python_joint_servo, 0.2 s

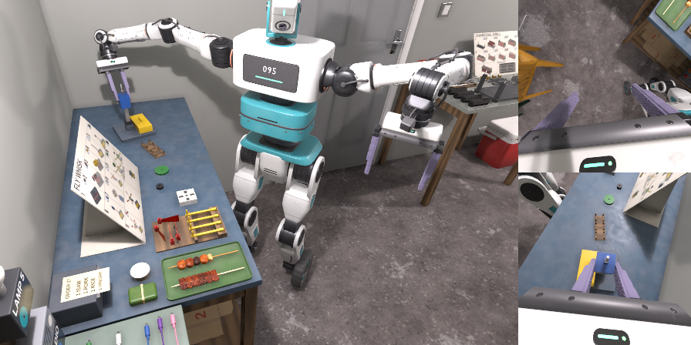R joints 77 108 -96 45 -49 97 -125, 152 -704 178, 24 44 -86, 87 -49 0, 42. L joints 6 109 6 104 112 -97 15, 351 472 325, 0 0 -100, 0 -100 0, 128. Torso joints 391. Base. Camera 1170 453 871, -72 -33 -60, -45 89 5
right.servo_j([1.343, 1.879, -1.679, 0.794, -0.863, 1.700, -2.188])
right.gripper.move(0.042)
left.servo_j([0.098, 1.906, 0.112, 1.815, 1.949, -1.687, 0.270])
left.gripper.move(0.128)
torso.move(0.391)
base.move(0.000, 0.000, 0.000)

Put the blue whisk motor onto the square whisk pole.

right.servo_j([1.349, 1.871, -1.703, 0.784, -0.852, 1.691, -2.198])
right.gripper.move(0.001)
left.servo_j([0.095, 1.908, 0.114, 1.816, 1.950, -1.686, 0.272])
